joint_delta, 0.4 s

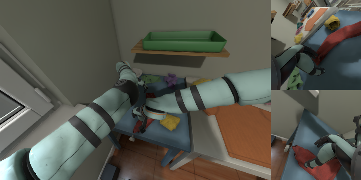R joints 121 27 -107 104 -124 39 -128, 448 111 807, -4 -6 -100, 52 85 -7, 63, tips 13 1 105, 18 77 106, 3 77 105. L joints 111 -2 122 57 79 113 28, 657 157 817, -1 0 -100, -17 99 0, 45, tips 13 -11 105, 18 -68 105, 3 -68 105. Torso joints 145. Base. Head 17 29. Camera 219 27 1259, 68 26 -68, 29 -96 -8

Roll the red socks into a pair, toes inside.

R500500500500500500500501t500500500i500499500m500500500 L409461288501622613499501t500501500i500500499m500499500 B500500500
